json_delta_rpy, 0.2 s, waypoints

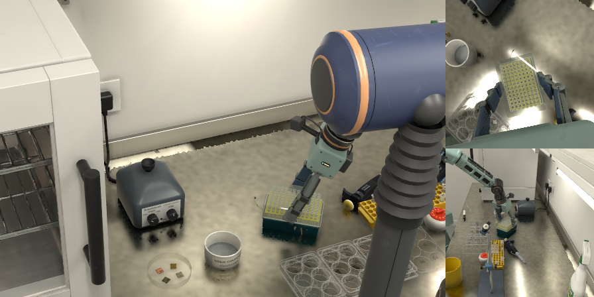R 404 358 58, -5 34 -94, 99 16 0, 86. Camera -804 128 1068, 77 25 -59, 35 -94 5

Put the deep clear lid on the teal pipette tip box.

{"arm": {"position": {"x": -0.4, "y": 2.2, "z": 22.2}, "rotation": {"roll": 0.0, "pitch": -0.1, "yaw": 0.0}, "grip": 0.72}}
